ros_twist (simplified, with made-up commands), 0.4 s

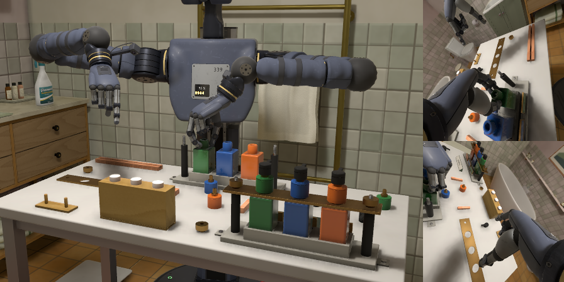R 471 -213 1044, 0 0 -100, 87 50 0, 72, tips 15 -12 123, 15 106 124, 6 44 74, -10 40 66, -22 39 60. L 414 22 969, -1 -2 -100, -36 93 -1, 22, tips 15 -25 124, 23 -64 125, 5 -60 125, -10 -43 56, -22 -42 51. Base. Camera 1655 211 1277, -96 -13 -24, -13 99 0

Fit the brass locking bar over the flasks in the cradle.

right_twist: {linear: {x: 0.000, y: 0.000, z: 0.000}, angular: {x: 0.00, y: 0.00, z: 0.00}}
right_gripper: {position: 0.072}
right_thumb: {thumb_x: 0.000, thumb_y: 0.000, thumb_z: 0.000}
right_index: {index_x: 0.000, index_y: 0.000, index_z: 0.000}
right_middle: {middle_x: 0.000, middle_y: 0.000, middle_z: 0.000}
right_ring: {ring_x: 0.000, ring_y: 0.000, ring_z: 0.000}
right_little: {little_x: 0.000, little_y: 0.000, little_z: 0.000}
left_twist: {linear: {x: 0.000, y: 0.000, z: 0.000}, angular: {x: 0.00, y: 0.00, z: 0.00}}
left_gripper: {position: 0.029}
left_thumb: {thumb_x: 0.000, thumb_y: -0.004, thumb_z: 0.000}
left_index: {index_x: 0.000, index_y: -0.007, index_z: 0.000}
left_middle: {middle_x: 0.003, middle_y: -0.018, middle_z: 0.000}
left_ring: {ring_x: 0.001, ring_y: 0.004, ring_z: 0.015}
left_little: {little_x: 0.001, little_y: 0.006, little_z: 0.017}
cmd_vel: {linear: {x: 0.000, y: 0.000}, angular: {z: 0.000}}
